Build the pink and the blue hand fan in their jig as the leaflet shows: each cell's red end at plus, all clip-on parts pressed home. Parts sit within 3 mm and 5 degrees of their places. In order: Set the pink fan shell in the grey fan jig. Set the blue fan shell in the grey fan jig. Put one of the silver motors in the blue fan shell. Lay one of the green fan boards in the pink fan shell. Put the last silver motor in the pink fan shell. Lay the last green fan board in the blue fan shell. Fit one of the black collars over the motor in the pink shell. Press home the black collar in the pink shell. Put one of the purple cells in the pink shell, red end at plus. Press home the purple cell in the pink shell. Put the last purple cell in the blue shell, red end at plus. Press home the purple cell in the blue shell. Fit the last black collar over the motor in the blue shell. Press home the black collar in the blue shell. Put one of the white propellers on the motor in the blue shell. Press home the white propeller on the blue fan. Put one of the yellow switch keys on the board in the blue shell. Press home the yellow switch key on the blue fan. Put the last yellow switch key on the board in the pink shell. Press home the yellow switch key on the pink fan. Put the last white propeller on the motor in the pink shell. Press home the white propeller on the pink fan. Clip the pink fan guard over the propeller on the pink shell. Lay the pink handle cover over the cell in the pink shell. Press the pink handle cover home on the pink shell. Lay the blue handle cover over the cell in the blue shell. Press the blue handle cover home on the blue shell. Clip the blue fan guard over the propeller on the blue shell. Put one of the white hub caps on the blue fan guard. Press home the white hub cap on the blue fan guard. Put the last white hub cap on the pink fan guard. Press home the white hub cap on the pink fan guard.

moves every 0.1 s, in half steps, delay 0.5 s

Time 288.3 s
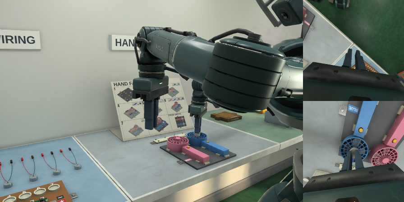C512 R555592502499600500455499411010e605514554 L502551395500600500456500410012e531508327

R502488500e502484500
R500484498e500486500
R500488498e502492502
hold
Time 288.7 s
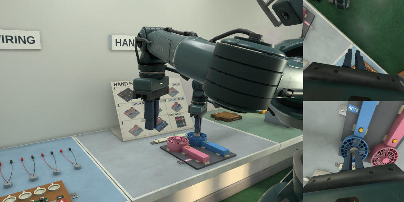C512 R555592502499600500455500411010e605514554 L502551395500600500456500410012e531508327

hold
R507488510500510500534
R515476519500522500500
R527478534502538502500
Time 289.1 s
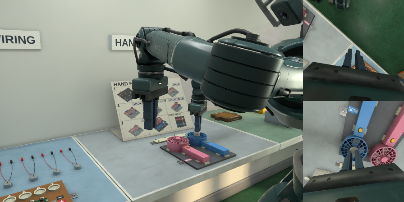C512 R555590502500600500455500411010e605512554 L502551395500600500456500410012e531508327

R535488544502552502500
R540494547502560502500
R538496547502562502500
R535496546502564502500
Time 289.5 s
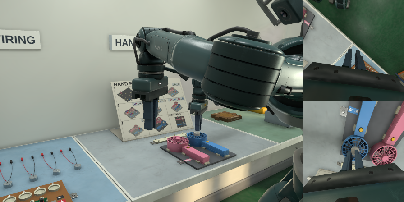C512 R556588503500600500451500413014e606512554 L502551395500600500456500410012e531508327

R533498542502564502500
R533498540504566500500
R533500538504564500500
R531500536504564500500e542496503
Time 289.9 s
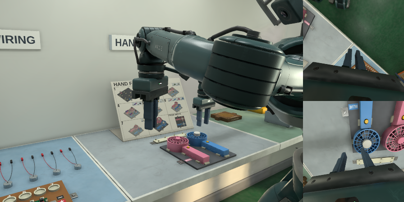C512 R563586512499600501421500438044e618511558 L502551395500600500456500410012e531508327

R531500536502564500500
R529500534502564500500
R528500532504564498500
R528500532504566498500
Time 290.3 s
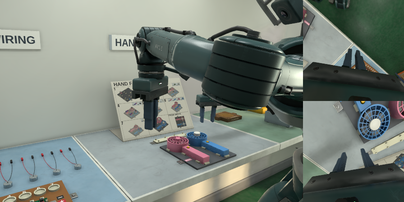C512 R570585522500600504402500482044e630512561 L502551395500600500456500410012e531508327

R528500532502566498500
R528502532502564498500
R526502532502564498500
R524500532502564498500
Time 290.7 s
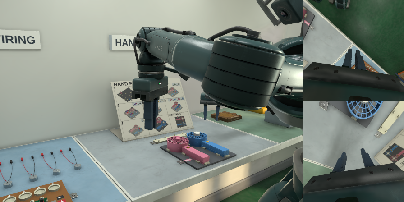C512 R576585528501600506403500524044e639512561 L502551395500600500456500410012e531508327

R524498530502564498500
R524500530502564498500
R522500532502564496500
R520500533502564496500
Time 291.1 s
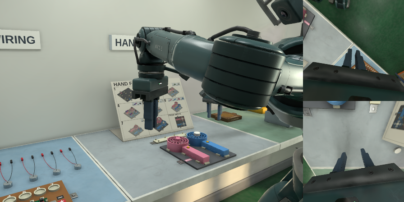C512 R582585536507600506430501571044e646514561 L502551395500600500456500410012e531508327

R518500531500564496500
R518500531500564498500
R516500533500564498500
R513500535500564498500
